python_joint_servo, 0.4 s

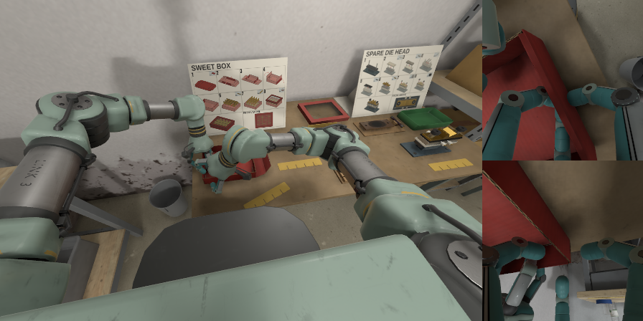R joints 65 23 -80 123 83 -92 -2, 413 43 891, 21 43 -88, -60 77 24, 48, tips 0 -32 133, 28 16 132, -28 16 133. L joints 91 12 -116 72 143 -91 -10, 490 66 846, -34 -1 -94, -1 100 0, 2, tips 0 14 132, 5 -4 134, -5 -4 134. Torso joints 368. Base. Head -10 53. Camera 99 -13 1394, 59 -10 -80, -17 -99 0
right.servo_j([1.139, 0.410, -1.389, 2.149, 1.456, -1.612, -0.032])
right.gripper.move(0.048)
right.move_thumb(0.000, -0.032, 0.133)
right.move_index(0.028, 0.016, 0.132)
right.move_middle(-0.028, 0.016, 0.133)
left.servo_j([1.581, 0.211, -2.031, 1.253, 2.503, -1.588, -0.182])
left.gripper.move(0.002)
left.move_thumb(0.000, 0.014, 0.132)
left.move_index(0.005, -0.004, 0.134)
left.move_middle(-0.005, -0.004, 0.134)
torso.move(0.368)
base.move(0.000, 0.000, 0.000)
head.move(-0.172, 0.929)

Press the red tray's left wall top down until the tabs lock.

right.servo_j([1.118, 0.403, -1.385, 2.131, 1.426, -1.602, -0.038])
right.move_thumb(0.000, -0.031, 0.133)
right.move_middle(-0.028, 0.015, 0.133)
left.servo_j([1.575, 0.206, -2.036, 1.243, 2.511, -1.598, -0.183])
left.gripper.move(0.000)
left.move_thumb(0.000, 0.006, 0.126)
left.move_index(-0.005, 0.003, 0.125)
left.move_middle(0.002, 0.002, 0.130)
